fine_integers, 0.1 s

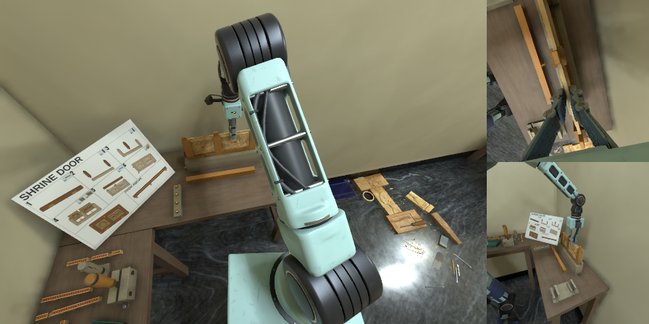R 601 160 189, 0 1 -100, 98 18 1, 10. Base. Camera -6 133 793, 60 -2 -80, -3 -100 0
60090,15978,18891,-20132,-24081,-170,951,0,0,0

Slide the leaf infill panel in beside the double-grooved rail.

60091,15978,18691,-20158,-24079,-182,2772,6,1,0
